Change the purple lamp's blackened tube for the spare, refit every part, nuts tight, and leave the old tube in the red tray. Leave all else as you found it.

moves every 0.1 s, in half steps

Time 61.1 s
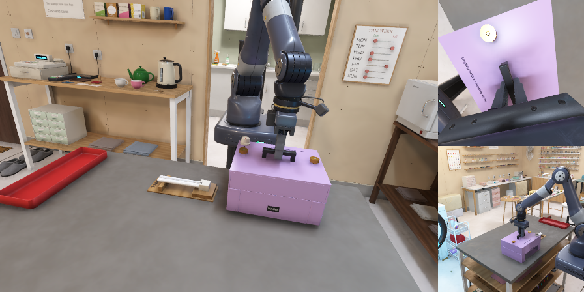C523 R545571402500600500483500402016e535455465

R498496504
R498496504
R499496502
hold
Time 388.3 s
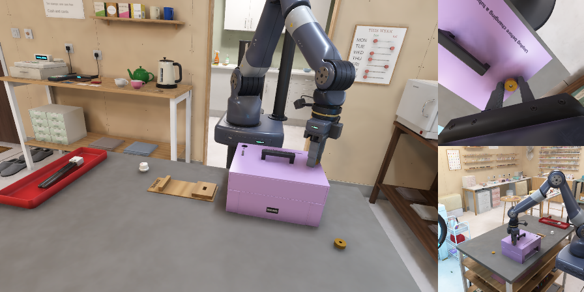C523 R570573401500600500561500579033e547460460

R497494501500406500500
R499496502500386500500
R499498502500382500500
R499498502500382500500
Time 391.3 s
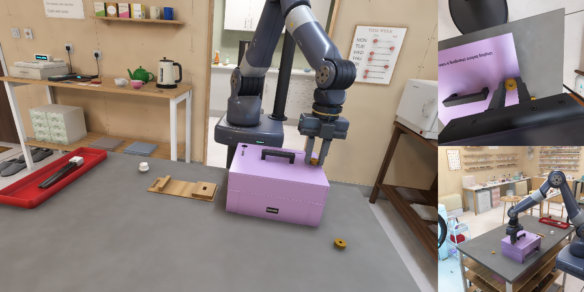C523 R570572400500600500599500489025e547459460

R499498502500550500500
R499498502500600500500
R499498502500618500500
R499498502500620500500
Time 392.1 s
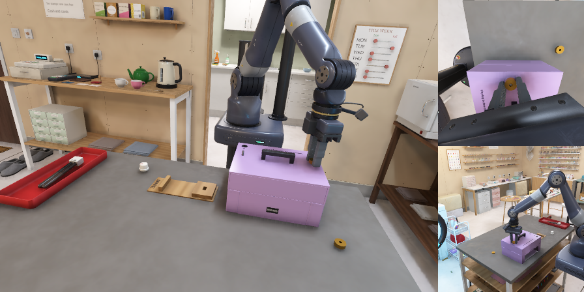C523 R570573401499600500501500400025e547459460

R502498501498622499500
R500498500498620499500
R500498500498622499500
R500498500498622499500
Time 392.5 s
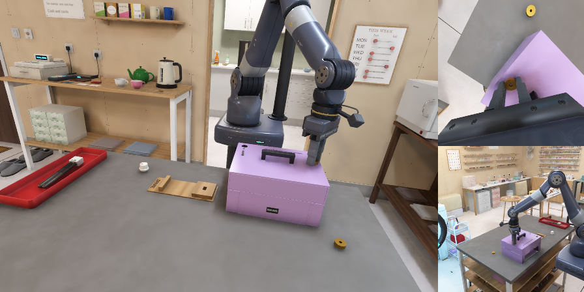C523 R570573401500600500423500437025e546459460

R501498498498620499500
R501498498499620502500
R499498497499620502500
R498498499497622501500
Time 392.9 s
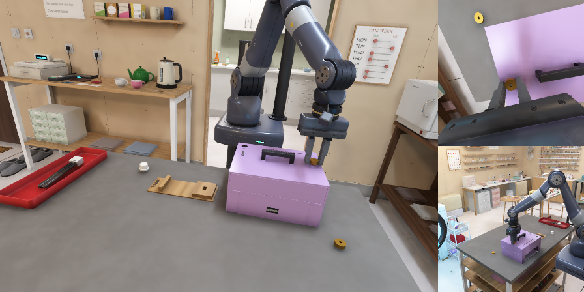C523 R570573401500600501402500520025e547460460

R498498499497622501500
R498498499497620501500
R498498499500620500500
R498498499500620500500
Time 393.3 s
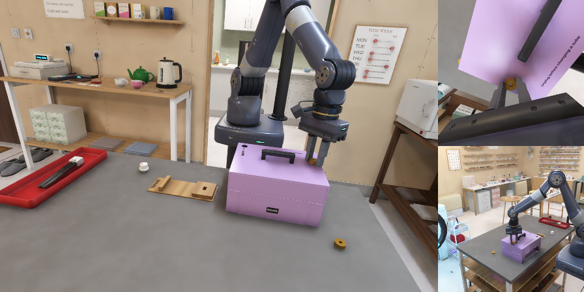C523 R570573401500600500454500589025e547459460

R498498499499620502500
R497498501499620502500
R497498501499618502500
R497498501500610500500
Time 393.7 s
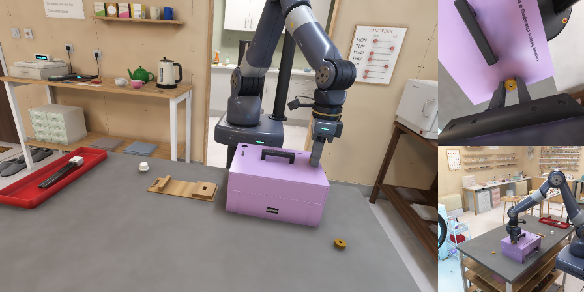C523 R570573401500600500539500592025e547460460

R497498501498572499500
R497498501498526499510
R497498501500504500508
hold
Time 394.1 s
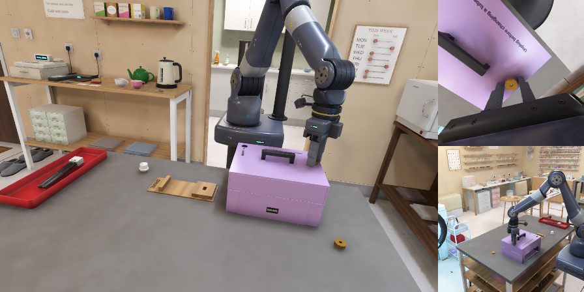C523 R570573401501600500566499575033e546459460

hold
R498500504500492500500
R498500504500450500500
R499498502500406500500
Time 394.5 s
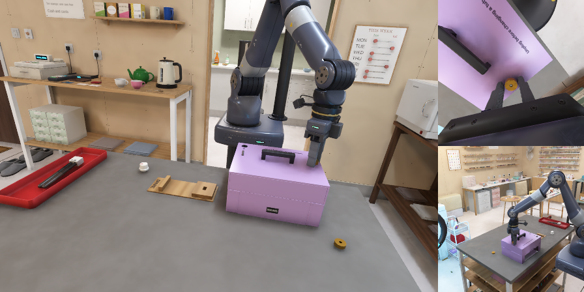C523 R570573401500600500555500584033e547460460

R499498502500384500500
R497498501498382499500
R497498501501382498500
R499498502501382498500
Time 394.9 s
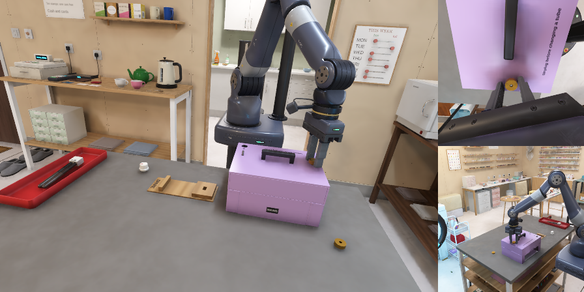C523 R570573401500600500471500596033e547459460

R499500502500382500500
R499498502500380500500
R497498501500380500500
R497498501501380498500
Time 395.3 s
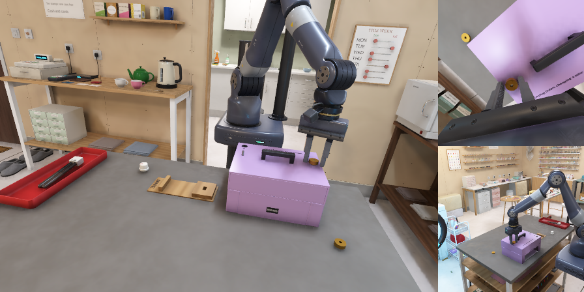C523 R570573401500600500408500538033e547459460

R498498504501382498500
R499500502500380500500
R499500502500380500500
R497498501500380500500
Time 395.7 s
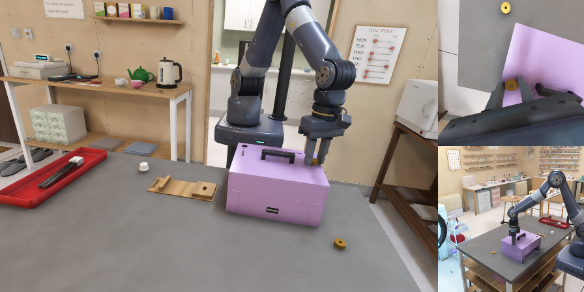C523 R570573401500600500412500452033e547460460

R497498501501382498500
R497498501501380498500
R499498502500380500500
R499498502500380500500
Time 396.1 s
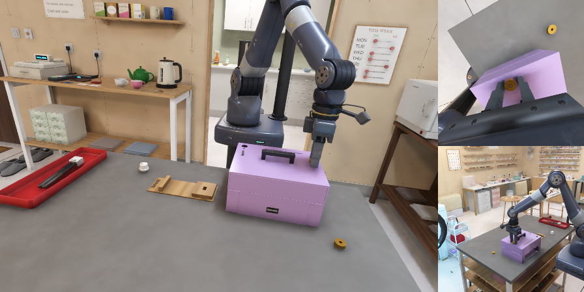C523 R570573400500600500481500402033e547459460

R498500504500382500500
R497500501501382498500
R499498502501380498500
R499498502498380499500
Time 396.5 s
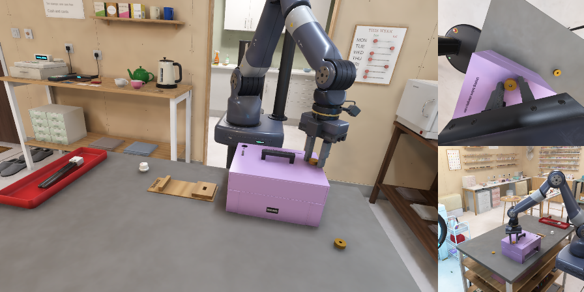C523 R570573401500600501564500423033e547460460

R498498504498380499500
R497498501500390500500
R497498501500430500500
R497500501500474500486
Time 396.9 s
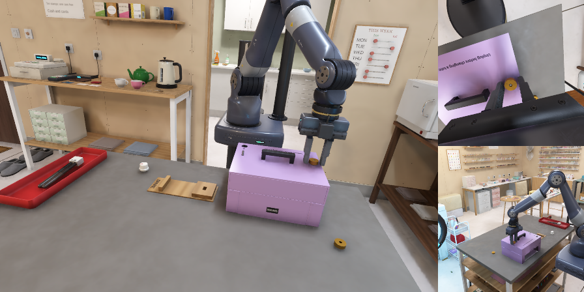C523 R570573401500600500599500487033e547459460

R499500502500496500500
hold
R499498502
hold
hold
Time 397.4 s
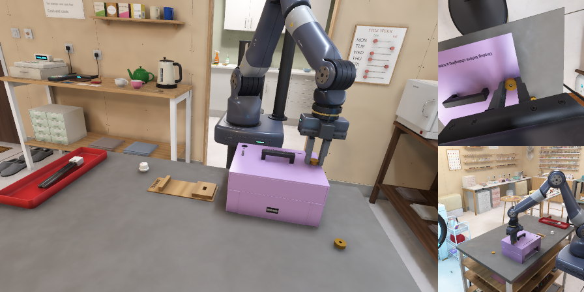C523 R570573401500600500599500488024e547459460

R499498502500550500500
R499498502500598500500
R499498502500618500500
R499498502500618500500
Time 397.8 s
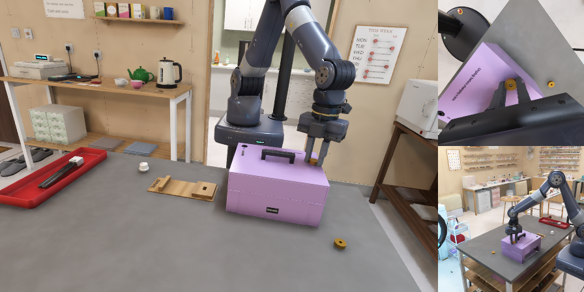C523 R570573401500600500569500428023e547460460

R499498502500620500500
R499498502499618502500
R500498500499620502500
R500498500500620500500
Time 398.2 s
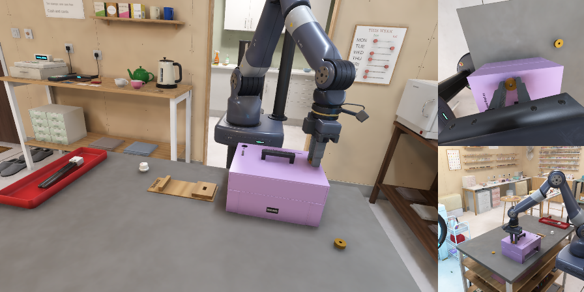C523 R570573401500600500489500401023e547460460

R500498500498618499500
R500498500500620500500
R500498500500620500500
R500498500499620502500
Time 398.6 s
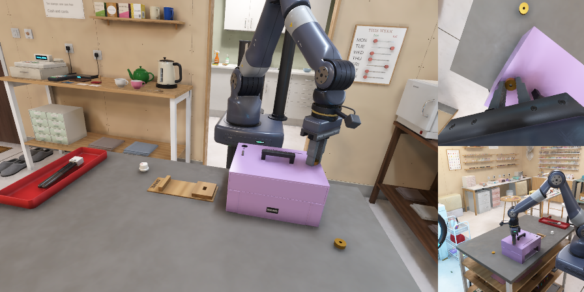C523 R570573401500600501416501446023e547460460

R500498500499618502500
R500498500497618501500
R498498499497618501500
R498498499499620502500
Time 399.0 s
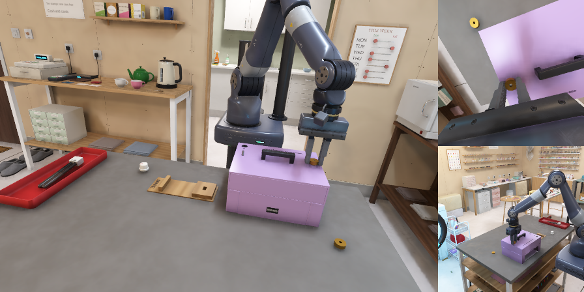C523 R570573401500600500405500531023e547459460

R498498499500622500500
R498498499499620502500
R498498499499618502500
R498498499499618502500
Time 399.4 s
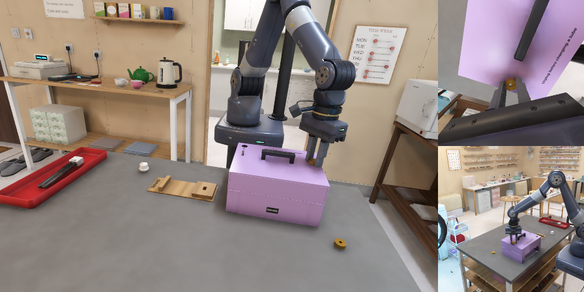C523 R570573401500600501464500593023e547460460

R498498499497620501500
R497498501497620501500
R497498501500618500500
R497498501500612500500
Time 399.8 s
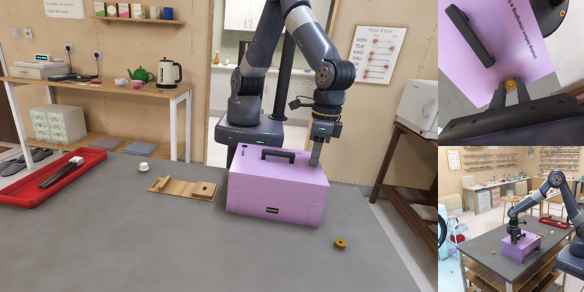C523 R570573401500600500549500587023e547460460

R497498501500570500500
R497498501500526500510
R497498501500504500509
hold
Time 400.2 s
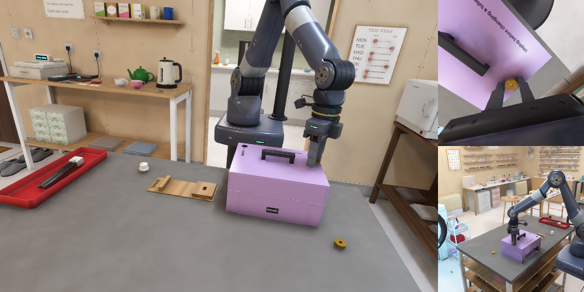C523 R570573401500600500566500575032e546460460

hold
R499498502500492500500
R499498502500452500500
R499498502500406500500
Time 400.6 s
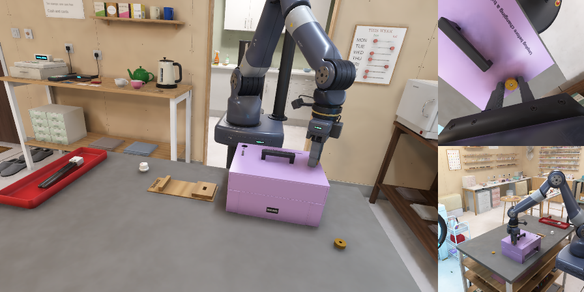C523 R570573401500600500546500589032e547460460

R498500504500386500500
R498500504500380500500
R499498502501382498500
R497498501501380498500
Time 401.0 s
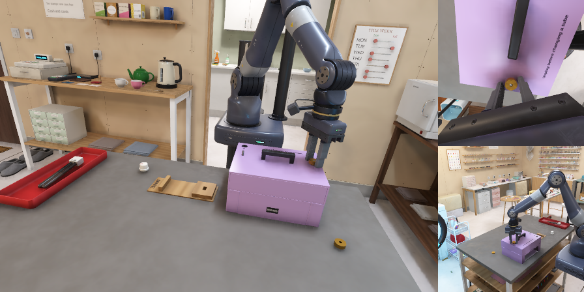C523 R570573401500600500460500592032e547460460

R497498501500382500500
R499498502500382500500
R499498502501382498500
R497500501501380498500
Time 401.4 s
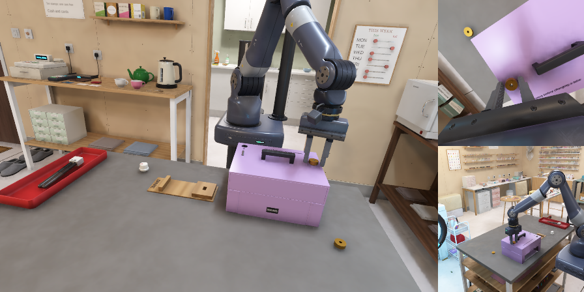C523 R570573401500600500404500528032e547460460

R497500501500382500500
R499498502500380500500
R499498502501380498500
R497498501501382498500
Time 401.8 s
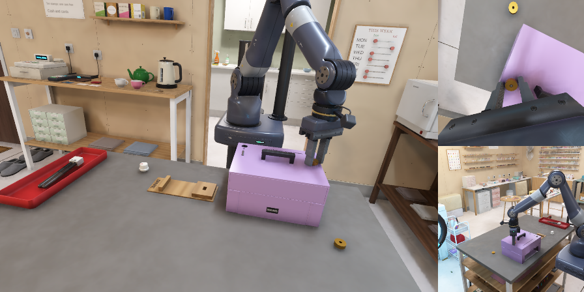C523 R570573401500600500418500443032e547460460

R497498501500382500500
R499498502500380500500
R498498504500380500500
R498500504501380498500
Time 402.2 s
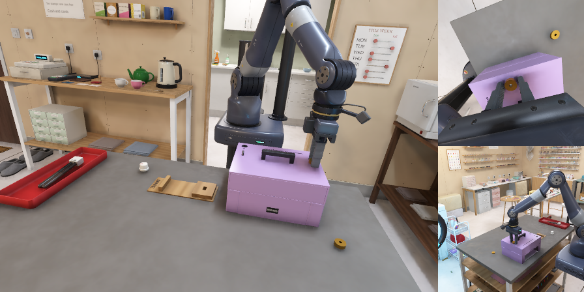C523 R570573401500600500492500400032e547460460

R499500502501382498500
R497498501500380500500
R497498501498382499500
R499498502501382498500
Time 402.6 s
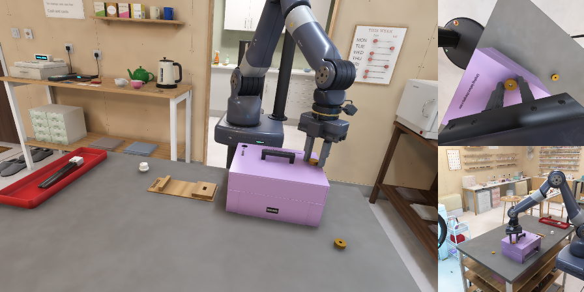C523 R570573401500600500572500431032e547459460

R499498502500380500500
R497500501500388500500
R497500501500432500500
R497498501500474500477
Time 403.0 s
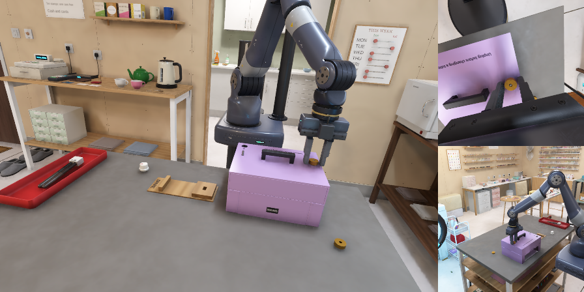C523 R570573400500600500599500488032e547460460

hold
hold
hold
hold
hold
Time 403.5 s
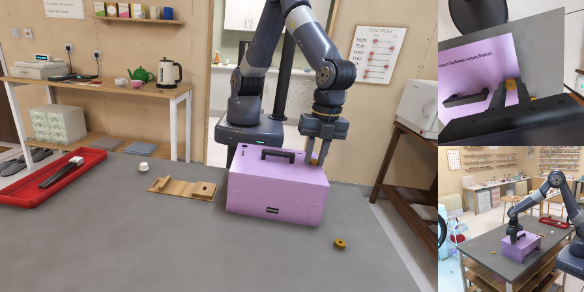C523 R570573401499600500599501488024e547460460

R499500502498544499500
R499500502498590499500
R499500502500608500500
R499500502500608500500
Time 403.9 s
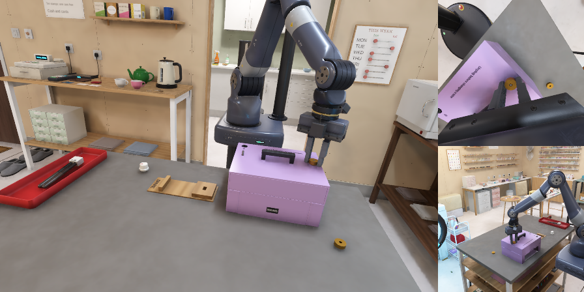C523 R570573401500600500574500432024e547460460

R499498502500610500500
R501498503500610500500
R501498503498610499500
R502498501498608499500
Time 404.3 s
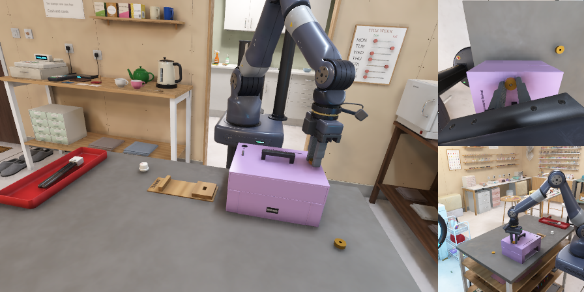C523 R570573401500600500502500400024e547459460

R500498500500608500500
R500498500500610500500
R500498500498612499500
R500498500498610499500
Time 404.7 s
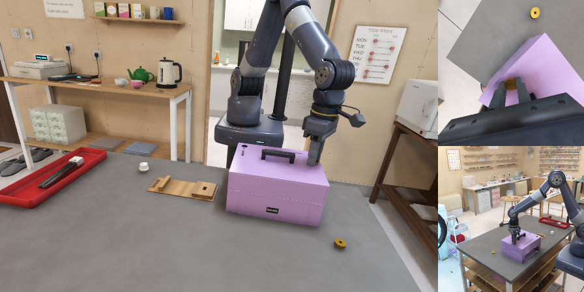C523 R570573401500600500429500430024e547459460

R500498500500608500500
R500498500499610502500
R500498500499610502500
R498498499497606501500
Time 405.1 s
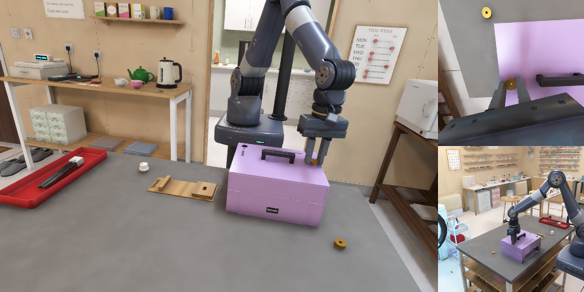C523 R570573401500600501400500503024e547460460

R498498499498594499500
R498498499498580499500
R498498499500574500500
R497498501500488500500
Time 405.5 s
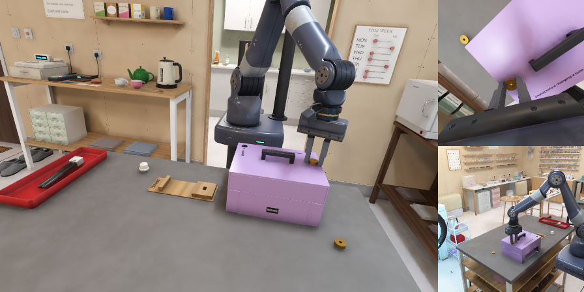C523 R570573401500600501414500552025e547460460

hold
hold
hold
hold
R498498504500526500500
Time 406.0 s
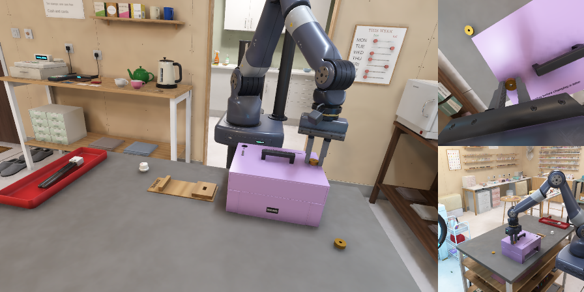C523 R570573401500600500406500535023e547459460

R498500504500550500500
R498500504500556500500
R497498501500546500500
R497498501500528500500
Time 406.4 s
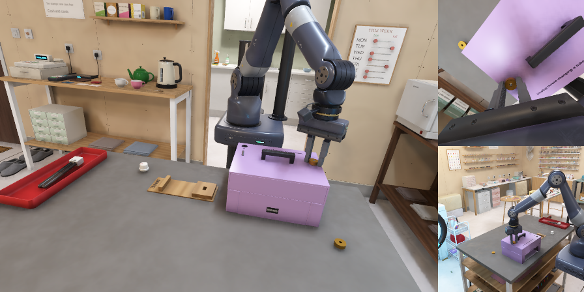C523 R570573401500600500423500564025e546459460

hold
hold
R499498502500502500510
hold
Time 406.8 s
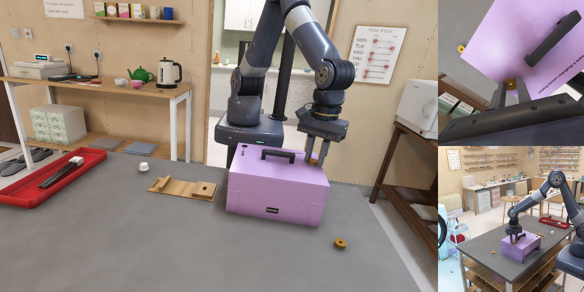C523 R570573401500600500426500567027e546459460

hold
hold
R496500503
hold
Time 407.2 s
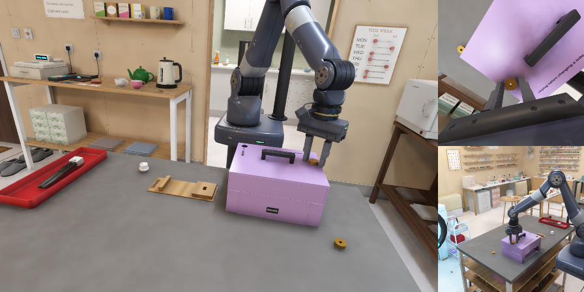C523 R570573401500600500426500568034e546459460

hold
hold
R499478502
R499458497500498500500
R501452485500494500500
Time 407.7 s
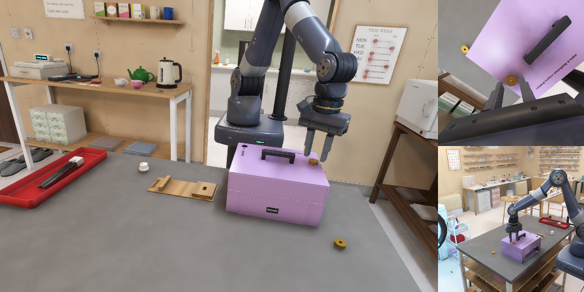C523 R570567400500600500426500567034e546458462

R503456468500486500500
R507468441500476500500
R512484419500470500500
R516504407500466500500
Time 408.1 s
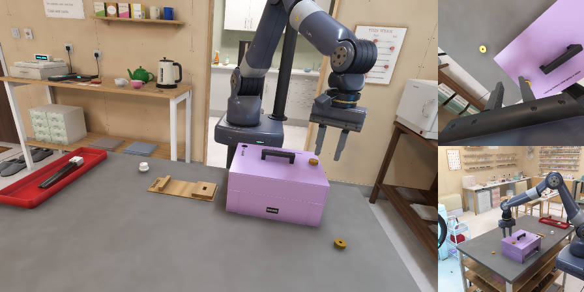C523 R573562386500600500415500552034e547462457

R516518407500464500500
R514536411500464500500
R512550414498466499500
R511568425498472499500
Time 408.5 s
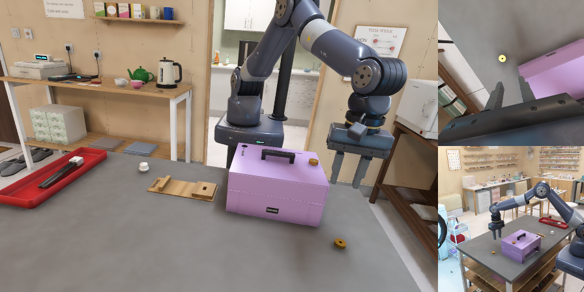C523 R576569369500600501405500531034e551476441

R507578441498478499500
R505584460498484499500
R502576479498490499500
R502558492
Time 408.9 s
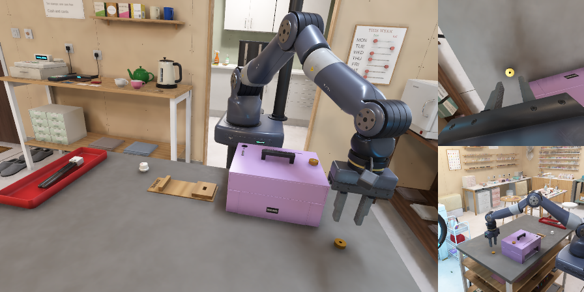C523 R577588359500600501402500518034e553491431

R501538498
R499518502
hold
hold
hold
